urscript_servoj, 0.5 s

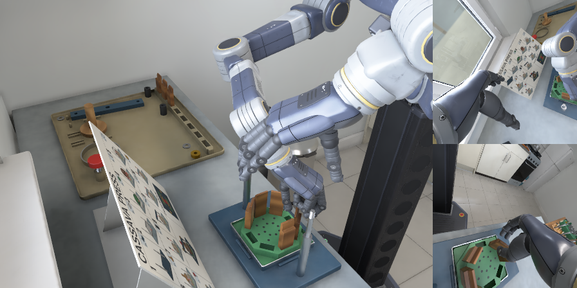R joints -19 75 -80 58 106 -79 -76, 325 214 126, 3 1 -100, -84 54 -2, 24, tips 15 27 124, 24 66 125, 7 66 125, -10 41 61, -21 40 56. L joints 72 87 -42 88 94 -102 -11, 446 374 391, 0 0 -100, -88 48 0, 96, tips 15 12 123, 21 -106 124, 4 -106 125, -13 -107 122, -28 -104 102. Torso joints 605. Base. Camera 651 735 725, -22 -78 -59, -96 27 -1
servoj([-0.3251, 1.3154, -1.3878, 1.0124, 1.8513, -1.3746, -1.3212]) # right
rq_move(193) # right
set_thumb([0.015, 0.027, 0.124]) # right
set_index([0.024, 0.066, 0.125]) # right
set_middle([0.007, 0.066, 0.125]) # right
set_ring([-0.010, 0.041, 0.061]) # right
set_little([-0.021, 0.040, 0.056]) # right
servoj([1.2561, 1.5243, -0.7288, 1.5341, 1.6360, -1.7812, -0.2004]) # left
rq_move(0) # left
set_thumb([0.015, 0.012, 0.123]) # left
set_index([0.021, -0.106, 0.124]) # left
set_middle([0.004, -0.106, 0.125]) # left
set_ring([-0.013, -0.107, 0.122]) # left
set_little([-0.028, -0.104, 0.102]) # left
set_torso([0.605])
set_base([0.000, 0.000, 0.0000])

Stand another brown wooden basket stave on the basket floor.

servoj([0.2069, 1.3178, -1.4374, 1.6245, 1.7585, -1.2528, -0.8405]) # right
rq_move(188) # right
set_thumb([0.015, 0.026, 0.124]) # right
set_index([0.024, 0.067, 0.125]) # right
set_ring([-0.010, 0.041, 0.065]) # right
set_little([-0.022, 0.039, 0.060]) # right
servoj([1.2568, 1.5255, -0.7270, 1.5316, 1.6376, -1.7827, -0.2020]) # left
set_base([0.000, 0.000, -0.0003])
